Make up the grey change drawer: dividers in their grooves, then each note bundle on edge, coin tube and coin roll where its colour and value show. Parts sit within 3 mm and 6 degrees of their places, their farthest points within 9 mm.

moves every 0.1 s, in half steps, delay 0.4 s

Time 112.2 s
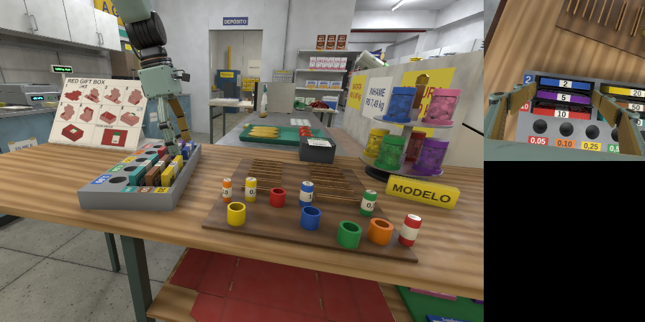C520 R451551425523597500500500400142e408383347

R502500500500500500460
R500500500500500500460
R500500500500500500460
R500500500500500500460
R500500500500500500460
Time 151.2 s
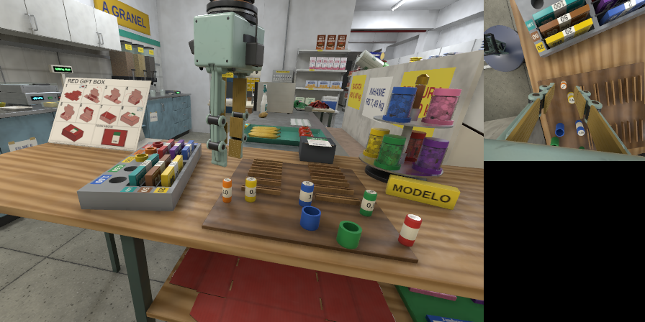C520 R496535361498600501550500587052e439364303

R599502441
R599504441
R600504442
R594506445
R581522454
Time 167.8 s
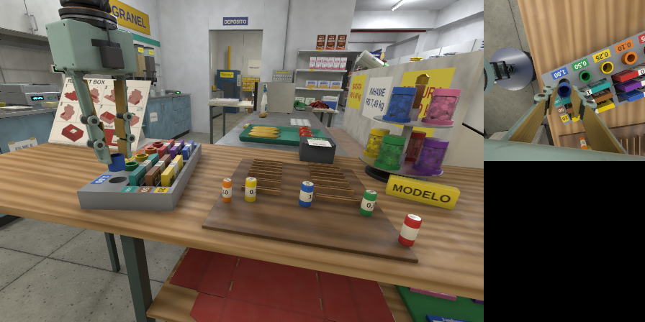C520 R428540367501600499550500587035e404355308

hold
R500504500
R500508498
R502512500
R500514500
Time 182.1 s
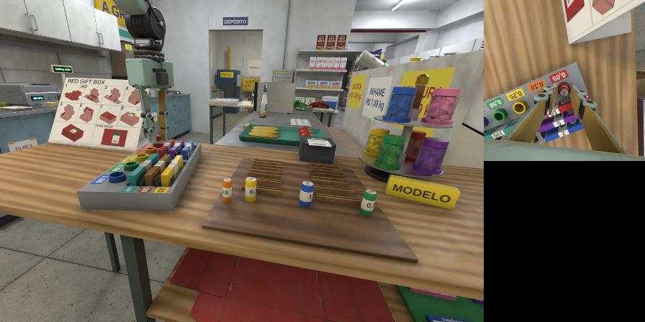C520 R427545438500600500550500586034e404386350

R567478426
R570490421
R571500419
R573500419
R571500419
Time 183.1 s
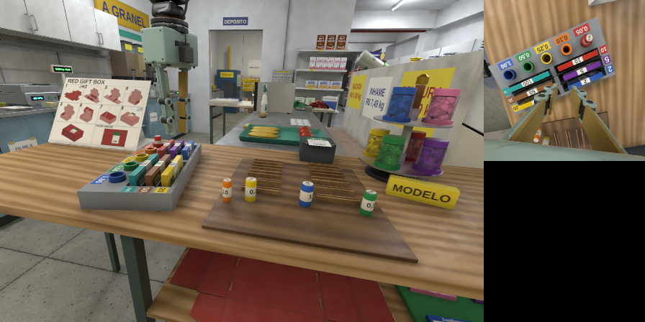C520 R453532407499600501550499586034e417369326

R572500421
R571502419
R570512421
R567520426
R556538438
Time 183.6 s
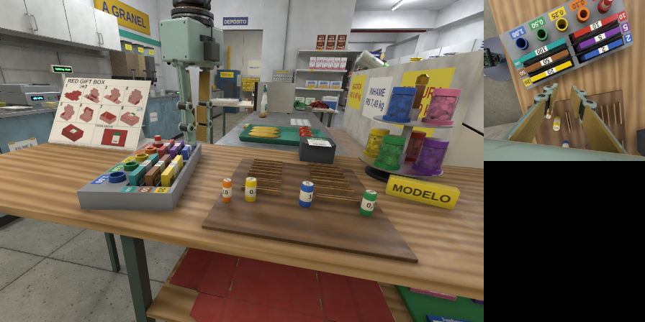C520 R474532384499600501550499586034e426365314

R545550452
R528548471
R515534483
R505516493
hold
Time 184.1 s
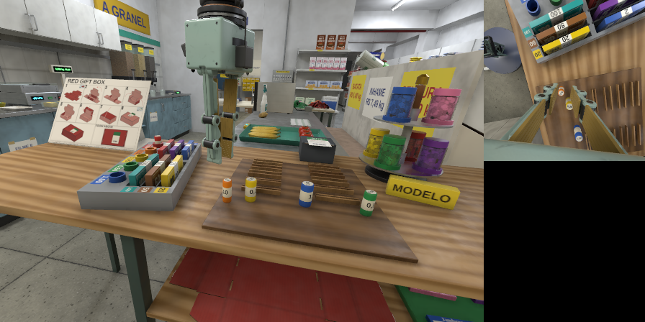C520 R490537365499600501550500586034e437364305

hold
R500500500
R500502500500500498503
R500508500
R500516500
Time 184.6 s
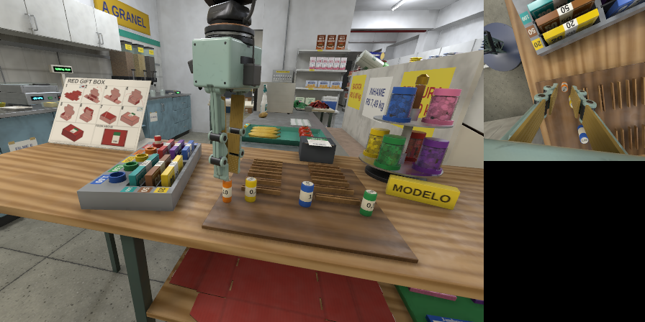C520 R493543362500600500550500586034e442368307

R502530500
R500538502
R500532500
R500522500
hold
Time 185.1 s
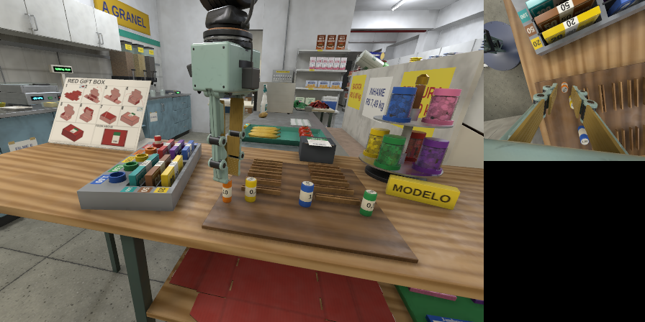C520 R493546361501600500550500586037e442368308

R500504500
hold
hold
R500498500500500500462
hold
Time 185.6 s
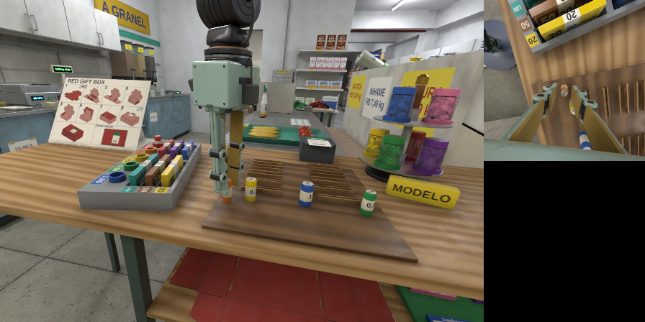C520 R493552362501600500550500586037e446372311

R500500500
hold
hold
hold
hold
hold
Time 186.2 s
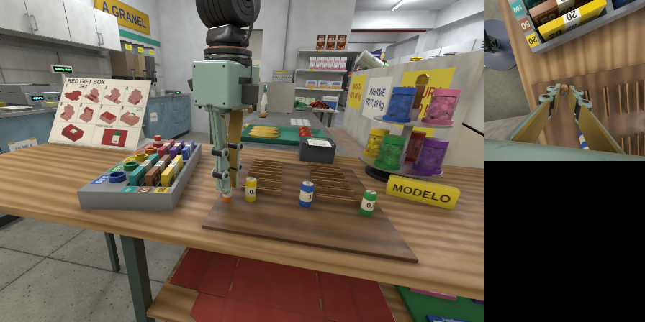C520 R493552362501600500550500586020e445372311

R500490500
R498474500
R491446508
R483424517
R467416530
R450422543
R436438555
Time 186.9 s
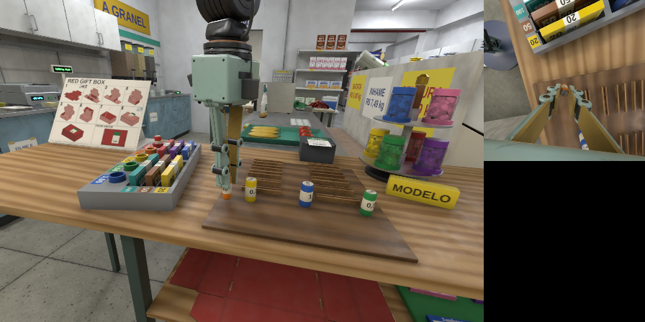C520 R493548362501600500550500586019e444370310

R428454563
R423474570
R419490571
R417500573
R419502571
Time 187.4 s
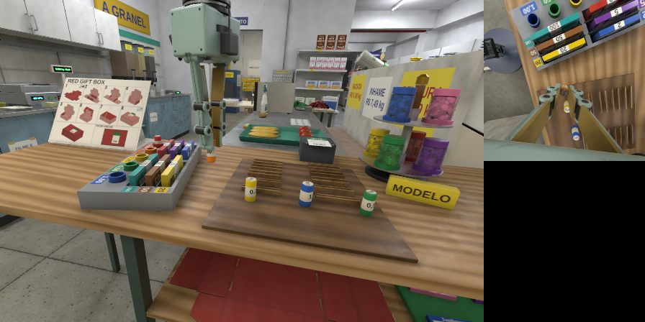C520 R483530370502600500550500586019e431361306

R419502571
R419502571
R417500573
R417500573
R419502571
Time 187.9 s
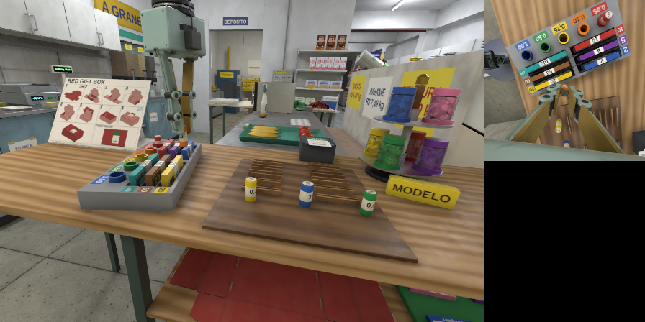C520 R461527390502600499550500586019e419362314

R422504568
R430508563
R440516553
R458532538
R473544523
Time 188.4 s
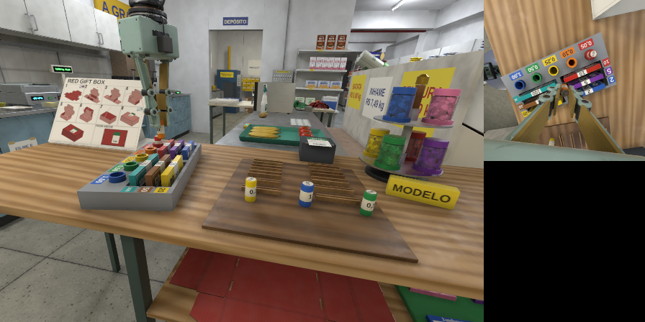C520 R439527409502600499550500586019e408365325

R490544512
R497534505
R500516500
hold
hold
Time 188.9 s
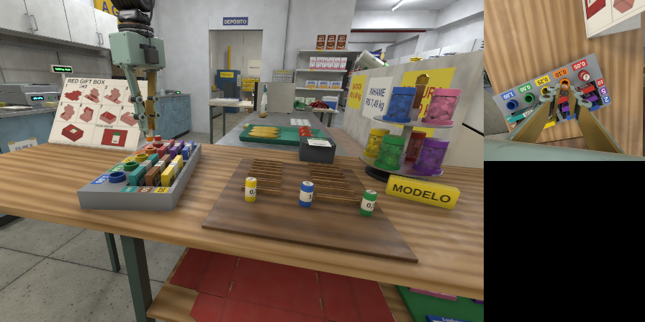C520 R428533419501600499550500586019e402371334

hold
R500506500
R500510500
R500514500
R500512500
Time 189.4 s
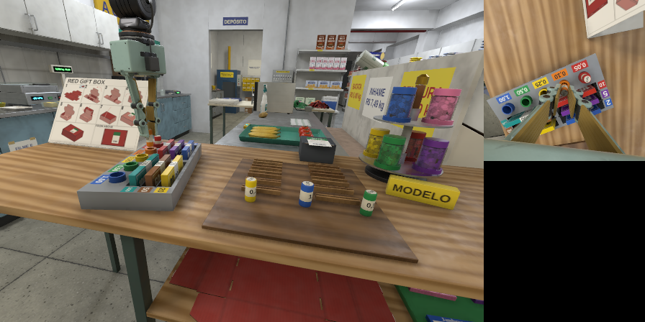C520 R427537420501600500550500586019e403373336

R500518500
R500522500
R502526500
R502524500
R500522500
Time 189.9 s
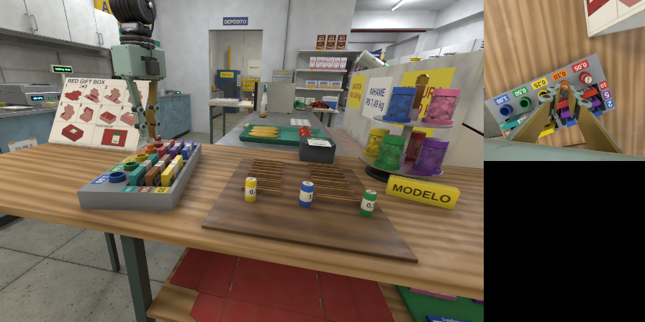C520 R427540420501600500550500586019e403374338

R500518498
R500510498
R500504500
hold
hold
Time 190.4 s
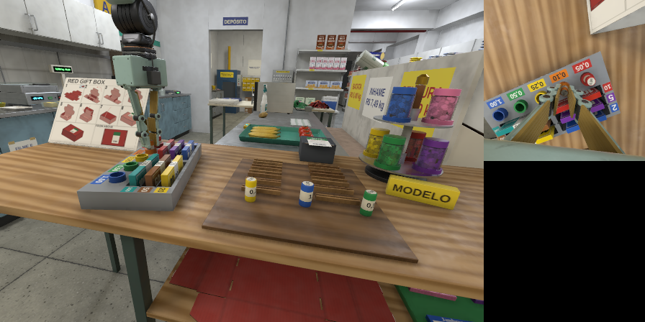C520 R427547420501600500550500586019e404377341

R500502500500500500513
hold
R500500500
hold
hold
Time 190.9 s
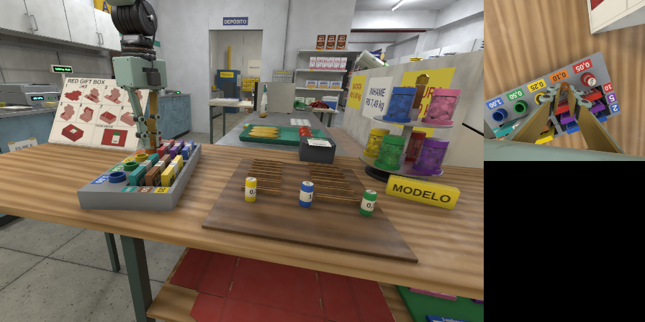C520 R427547420501600500550500586019e404377341

hold
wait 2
R502486500500500500509
R504468497
R518444487
R536434474
